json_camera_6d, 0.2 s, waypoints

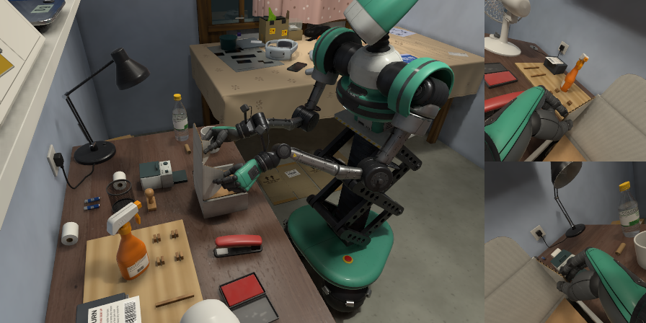R -132 -41 1190, -59 75 -31, -76 -39 52, 0, tips 17 40 125, 25 55 126, 6 54 126, -10 42 56, -22 42 51. L -78 58 1058, -88 22 42, 23 -58 79, 0, tips 15 -41 124, 17 -55 126, 6 -45 63, -10 -42 56, -22 -42 51. Base. Camera 821, 0 -81 -58
{"right": {"position": [-0.132, -0.041, 1.190], "rotation": [-0.273, -0.543, -0.795, -0.759, -0.386, 0.524], "gripper": 0.000, "thumb": [0.017, 0.040, 0.125], "index": [0.025, 0.055, 0.126], "middle": [0.006, 0.054, 0.126], "ring": [-0.010, 0.042, 0.056], "little": [-0.022, 0.042, 0.051]}, "left": {"position": [-0.078, 0.058, 1.058], "rotation": [-0.413, -0.788, -0.456, 0.229, -0.575, 0.785], "gripper": 0.000, "thumb": [0.015, -0.041, 0.124], "index": [0.017, -0.055, 0.126], "middle": [0.006, -0.045, 0.063], "ring": [-0.010, -0.042, 0.056], "little": [-0.022, -0.042, 0.051]}, "base": [0.000, 0.000, 0.000]}

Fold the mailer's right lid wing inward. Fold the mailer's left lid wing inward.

{"right": {"position": [-0.102, -0.018, 1.199], "rotation": [-0.278, -0.544, -0.791, -0.753, -0.388, 0.532], "gripper": 0.000, "thumb": [0.017, 0.057, 0.118], "index": [0.022, 0.044, 0.122], "middle": [0.006, 0.043, 0.120], "ring": [-0.010, 0.043, 0.055], "little": [-0.021, 0.041, 0.052]}, "left": {"position": [-0.059, 0.066, 1.088], "rotation": [-0.420, -0.767, -0.485, 0.143, -0.584, 0.799], "gripper": 0.001, "thumb": [0.017, -0.055, 0.119], "index": [0.019, -0.038, 0.119], "middle": [0.006, -0.044, 0.063], "ring": [-0.010, -0.042, 0.056], "little": [-0.021, -0.041, 0.051]}, "base": [0.000, 0.000, 0.001]}
